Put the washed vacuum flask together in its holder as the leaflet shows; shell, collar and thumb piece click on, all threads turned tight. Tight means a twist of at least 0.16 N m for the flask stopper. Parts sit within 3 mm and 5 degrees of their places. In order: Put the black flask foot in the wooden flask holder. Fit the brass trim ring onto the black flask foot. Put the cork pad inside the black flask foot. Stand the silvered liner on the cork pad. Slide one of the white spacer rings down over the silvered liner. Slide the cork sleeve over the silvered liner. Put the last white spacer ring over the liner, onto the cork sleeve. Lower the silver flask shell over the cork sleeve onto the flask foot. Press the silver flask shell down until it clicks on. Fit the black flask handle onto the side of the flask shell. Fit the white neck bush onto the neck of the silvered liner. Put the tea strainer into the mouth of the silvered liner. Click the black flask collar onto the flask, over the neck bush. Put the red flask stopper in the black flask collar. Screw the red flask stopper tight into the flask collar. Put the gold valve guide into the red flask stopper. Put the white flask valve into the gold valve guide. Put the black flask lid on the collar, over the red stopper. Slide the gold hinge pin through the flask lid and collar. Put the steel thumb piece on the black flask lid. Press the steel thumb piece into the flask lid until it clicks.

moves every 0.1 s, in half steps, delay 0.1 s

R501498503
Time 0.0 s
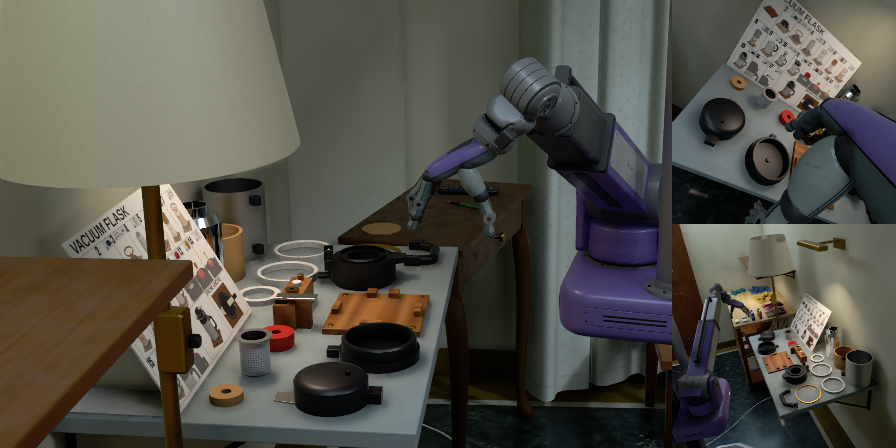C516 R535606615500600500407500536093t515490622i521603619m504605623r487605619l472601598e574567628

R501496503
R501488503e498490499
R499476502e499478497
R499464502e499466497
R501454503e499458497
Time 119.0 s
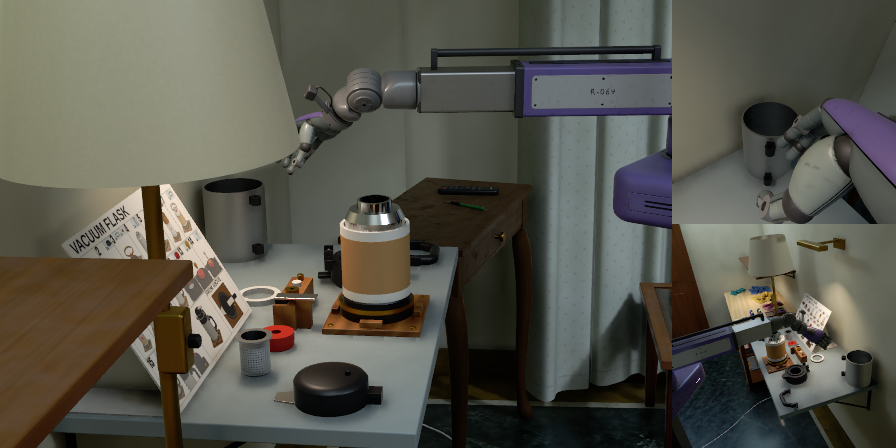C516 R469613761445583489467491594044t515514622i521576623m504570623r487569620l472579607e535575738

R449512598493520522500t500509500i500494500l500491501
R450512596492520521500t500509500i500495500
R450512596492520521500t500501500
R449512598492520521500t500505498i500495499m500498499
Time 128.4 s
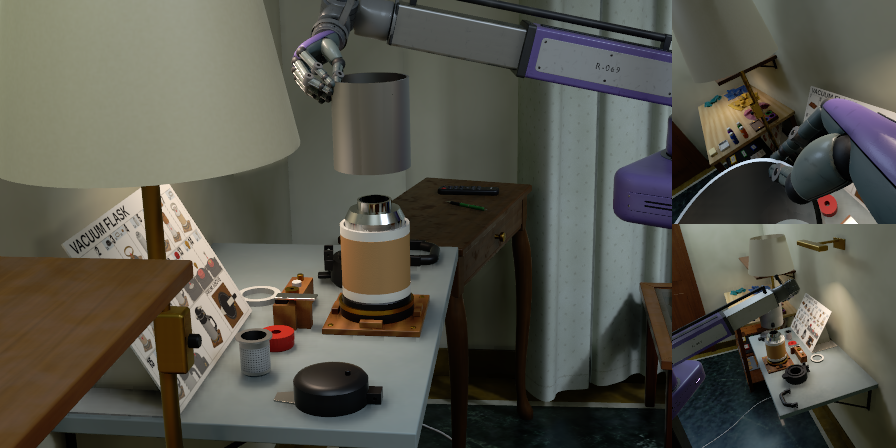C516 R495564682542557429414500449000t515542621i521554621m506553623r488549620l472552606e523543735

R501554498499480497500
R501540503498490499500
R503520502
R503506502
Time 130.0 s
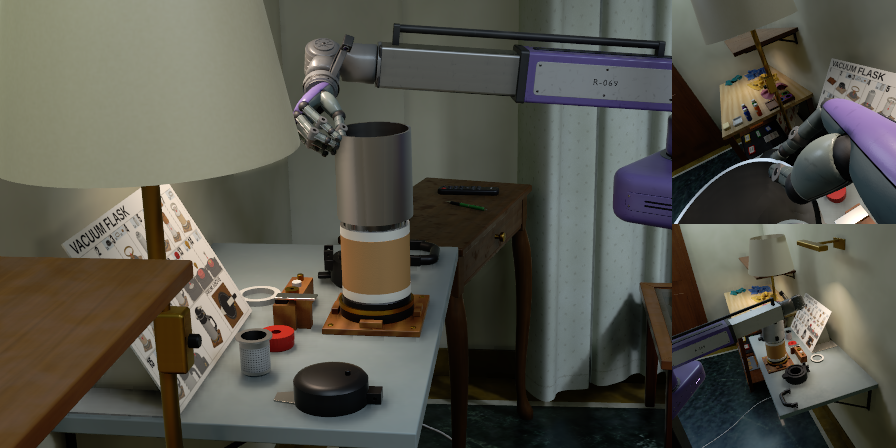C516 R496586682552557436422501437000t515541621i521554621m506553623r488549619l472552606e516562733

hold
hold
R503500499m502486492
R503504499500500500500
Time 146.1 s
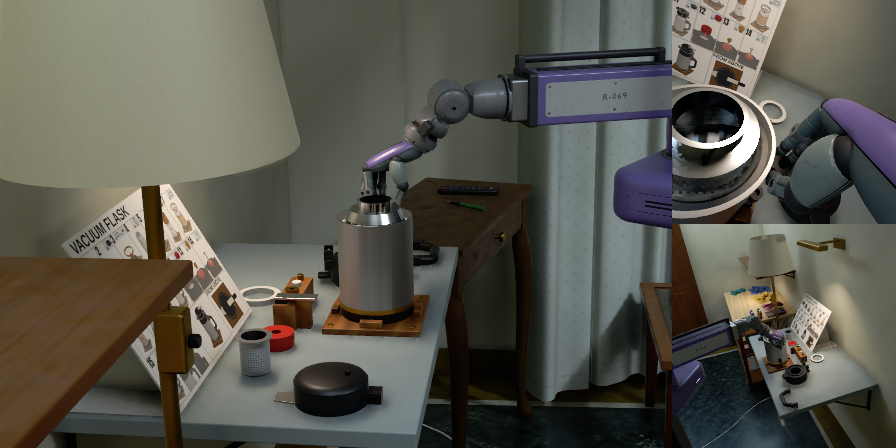C516 R514625708491597478407500536012t516534621i521561622m504561623r488558619l472559608e571577716

Rt502519493i500490498m501490497l500498500
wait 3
R502496501
R502494501
R502492501
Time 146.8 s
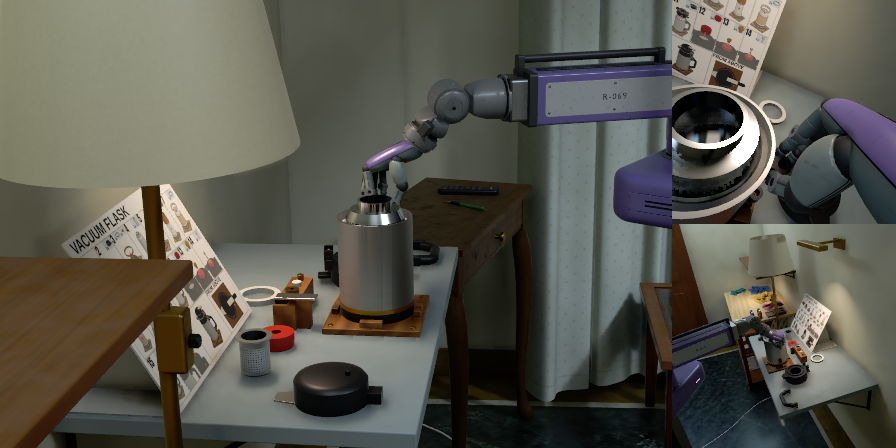C516 R514625708491597478407500536012t516533622i521560622m504561624r488556619l472557608e571577716

R502490501t502522490i499490497m501490495
Rt502525489i499488497m501489495
Rt503528487i499487496m501488495
Ri499486496
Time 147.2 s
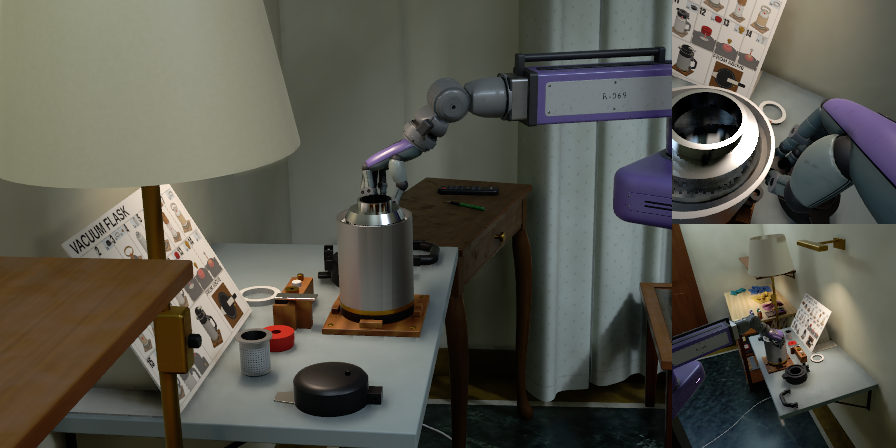C516 R514624708491597478407500536011t516534622i521560622m504561624r488556619l472557608e571577716

hold
Rm500488494
R502492504
R503490502
R503488502
R502486501
hold
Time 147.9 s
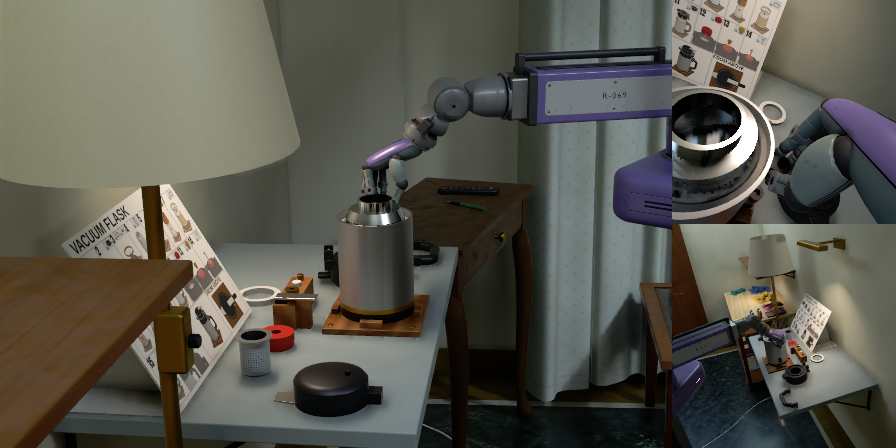C516 R514624707491597478407500536010t516534622i521559622m503559622r488556619l472557608e571576716

hold
hold
R502496504
R502500504
R502504504
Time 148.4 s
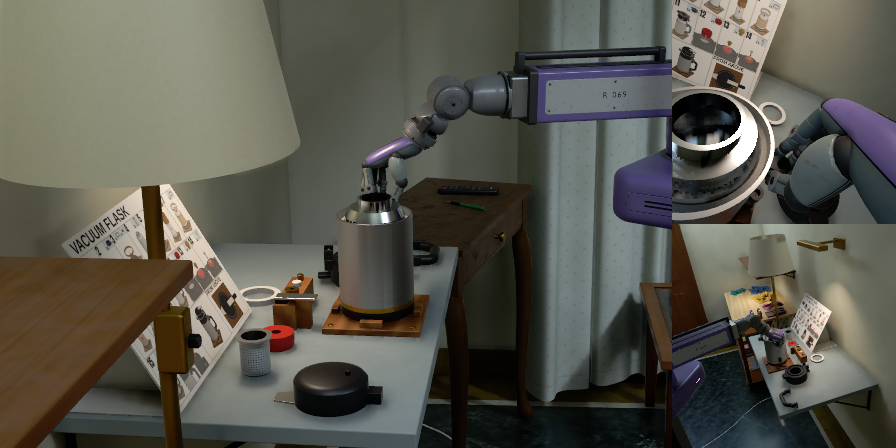C516 R514623707491597478407500536010t516534622i521559622m503559622r488556619l472557608e571576716

R502504504
R502502504
R503502502
hold
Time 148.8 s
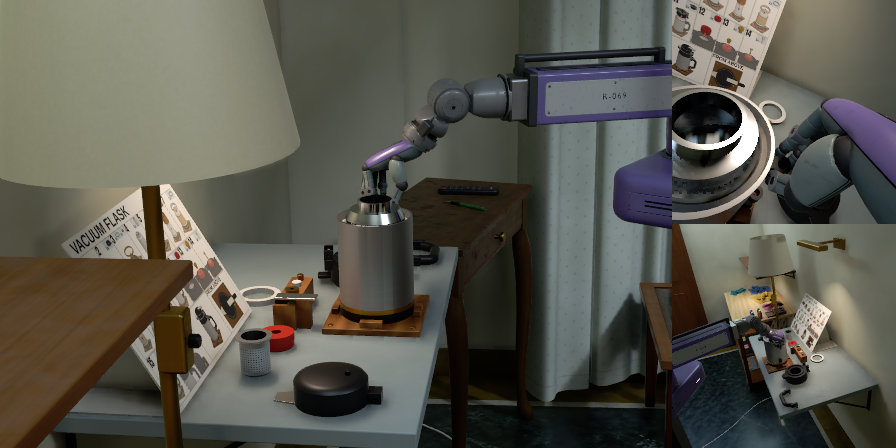C516 R514625708491597478407500536010t516534622i521559622m503559622r488556619l472557608e571577716

Rt502527487m502490496
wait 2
R501502498498500499500
R502506497
R500506496
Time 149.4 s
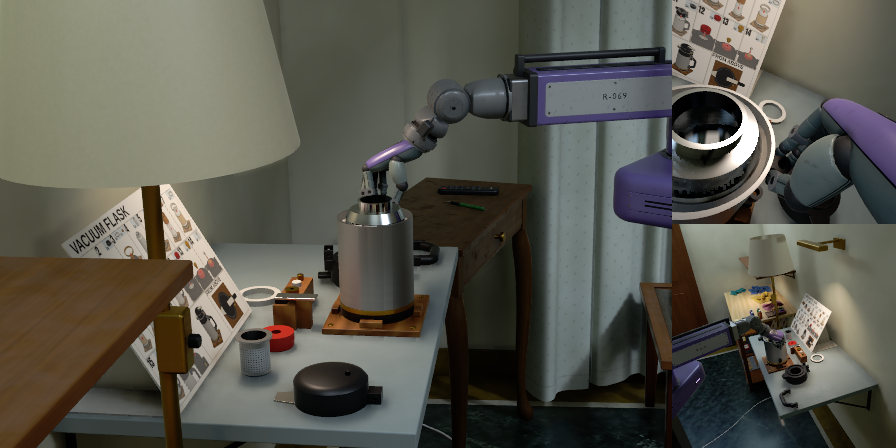C516 R514625708491597477407500536010t516534622i522559622m504560623r488556619l472557608e571577716

R500506493500500500500
R500506493
R500506493
hold
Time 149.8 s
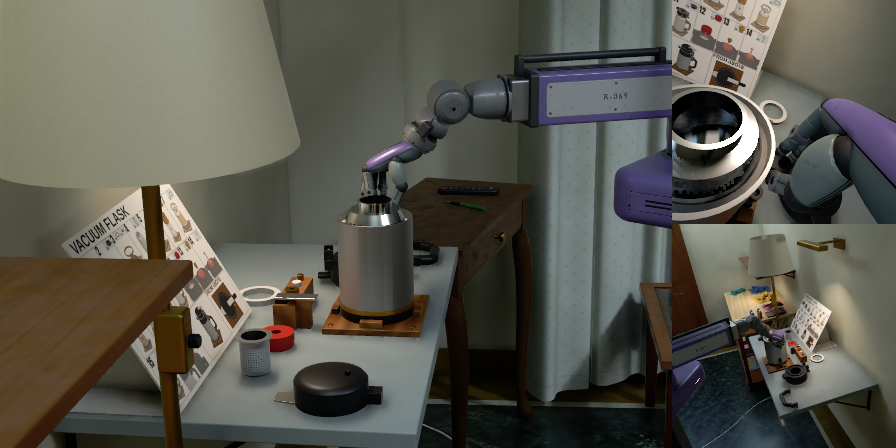C516 R514625707491597478407500536010t516534622i522559622m504560623r488556619l472557608e570577716

hold
R501504498t501521491i499490497m501492497
R502500501500500500500t500507498i500497499m500497499
R502500501t500499500i500501500m500501500
R502498501r500501500l500501500
R502484501i500501500m500501500r500502500l500502500
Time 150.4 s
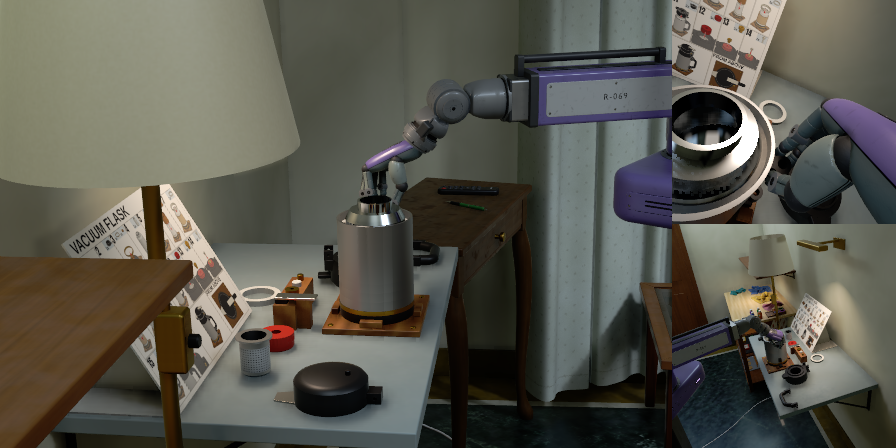C516 R514625707491597478407500537013t516533622i522560622m503561623r488556619l472557608e570577715

R502466501t500500499m500501500
R502450501t500498499i500503500m500502499r500504500l500504500
R503440502t500494500i500506501m500506500r500509500l500508500
R502428501t500492501i499509501m500509500r500509500l500511500
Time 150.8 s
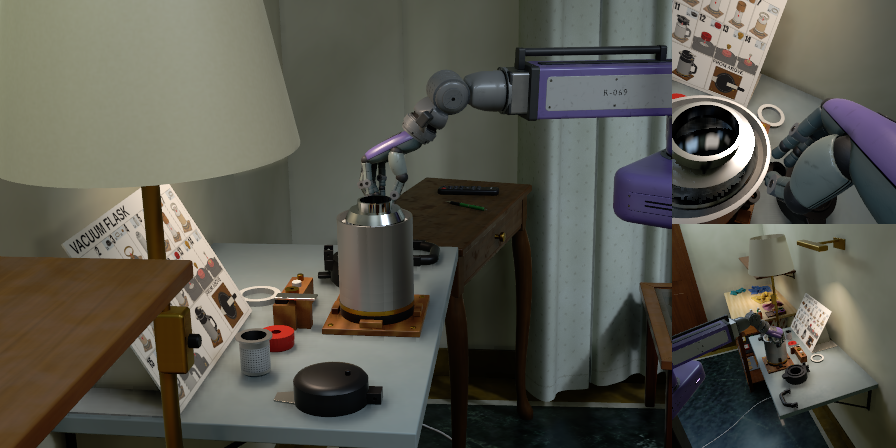C516 R514619707491597478407500537015t516532621i522562622m503563623r488558619l472559608e570573715

R502424501t499493501i499508500m501508500r500510500l500510500
R502434501r500508500l500508500
R502454501l500505500
R502476501l500503500
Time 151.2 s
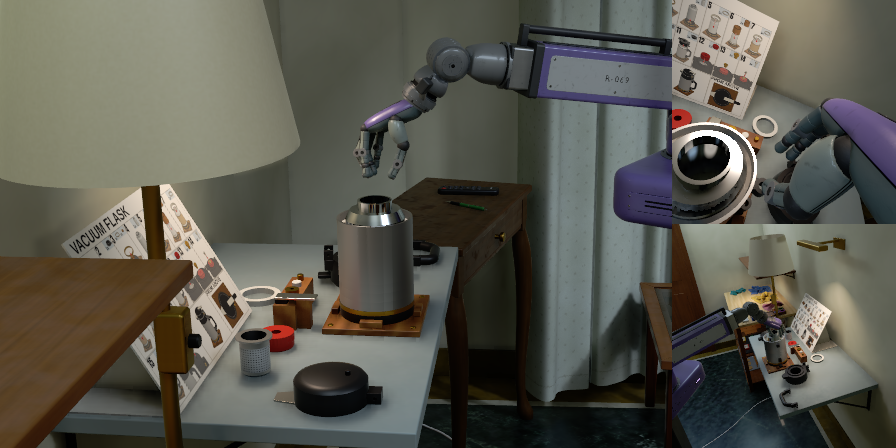C516 R514605707491597478407500537032t515524622i521571623m504572623r488570619l472571608e570561715

hold
R502498501
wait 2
B499501499
B497503496
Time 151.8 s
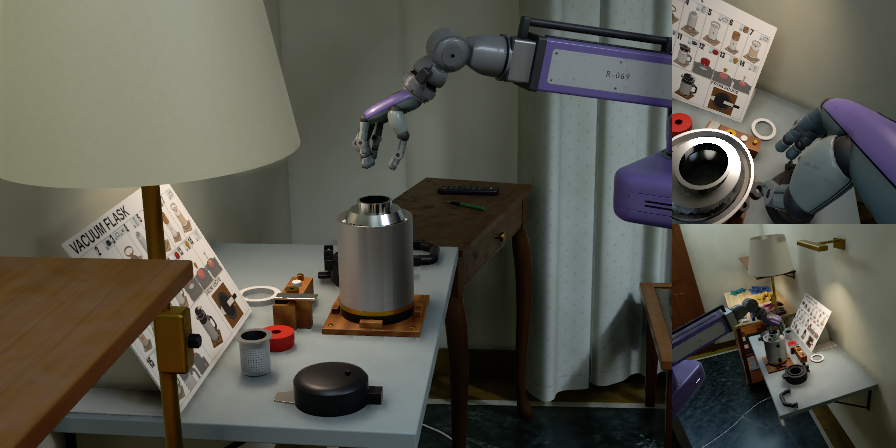C516 R514602707491597478407500537034t515523622i521572623m504572623r488572619l472574608e570559715

B493507492
B489511487
B486515482
B482519478
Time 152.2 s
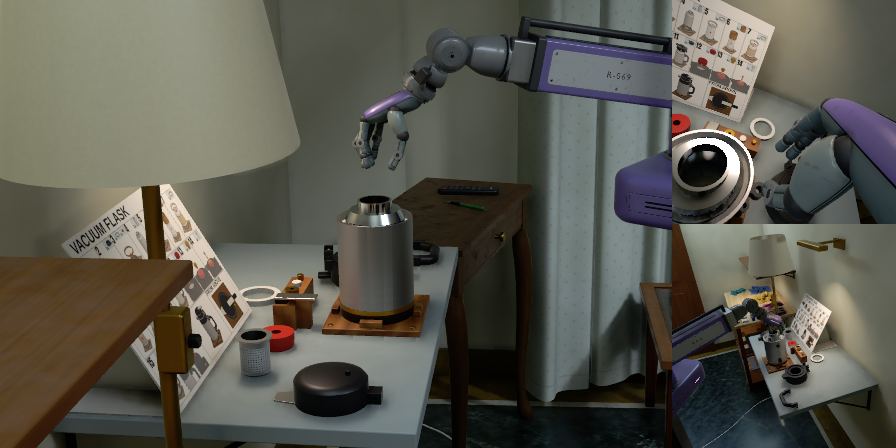C516 R514602707491597478408500539034t515523622i521572623m504572623r488572619l472574608e570559714

B479522474
B476525469
B473529465
B469533462
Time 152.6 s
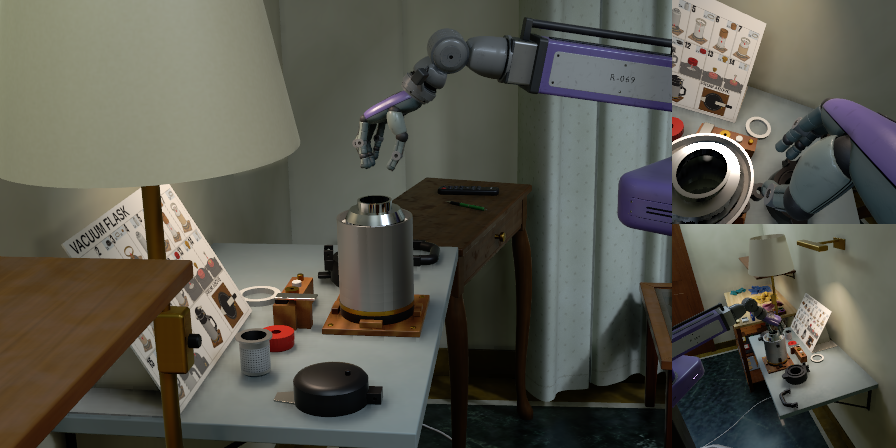C516 R513602707489597479411500547034t515523622i521572623m504572623r488572619l472574608e570559708

B467536458
B465538455
B463540453
B461542450
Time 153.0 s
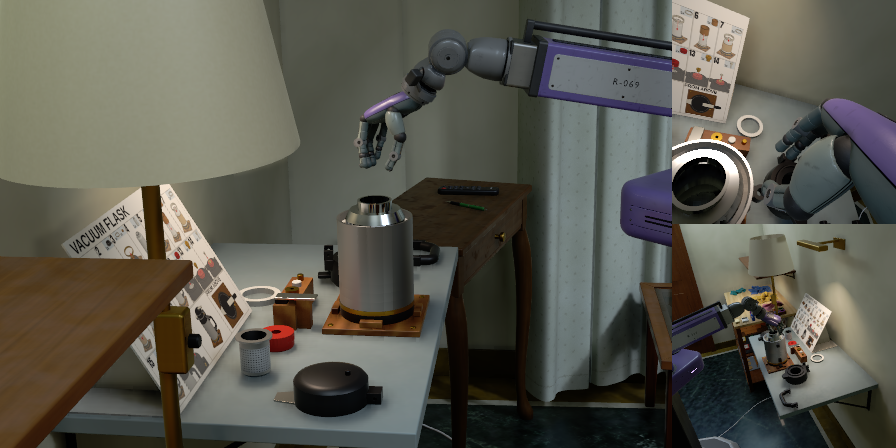C516 R513602707487597480417500556034t515523622i521572623m504572623r488572619l472574608e569559703

B459545447
B458547446
B456548445
B456548443
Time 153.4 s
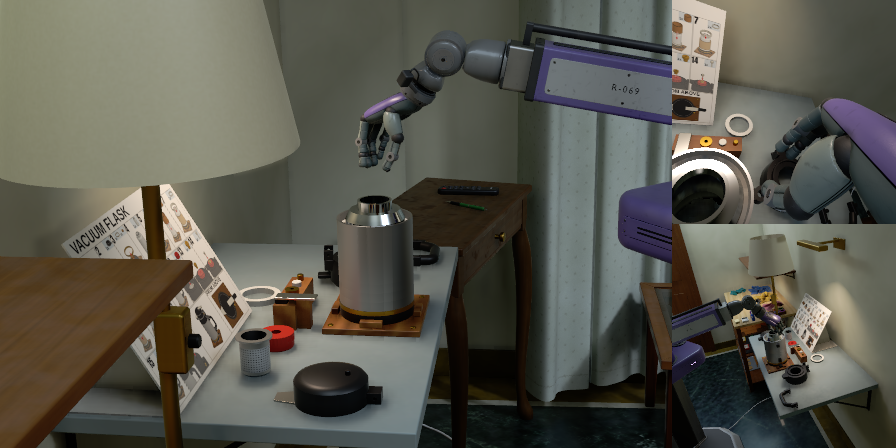C516 R512602707484597482426500568034t515523622i521572623m504572623r488572619l472574608e567559694

B455549442
B456549443
B456549443
B455550443
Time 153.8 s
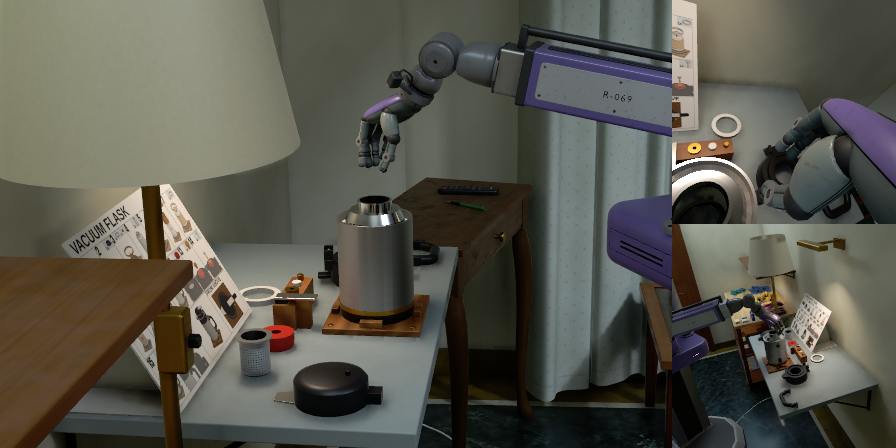C516 R511602707481597486440500580034t515523622i521572623m504572623r488572619l472574608e563559683

B456549444
B457547445
B458546446
B460544448
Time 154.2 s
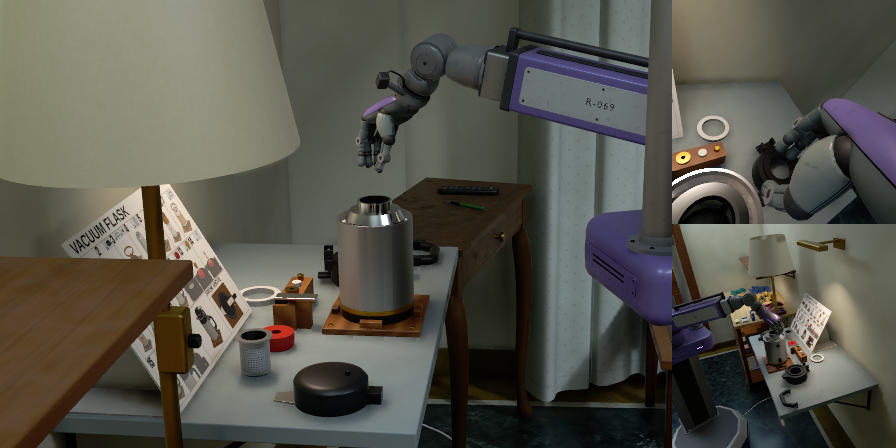C516 R510602707479597489454500589034t515523622i521572623m504572623r488572619l472574608e558559675

B462542450
B463540453
B465538456
B468535459
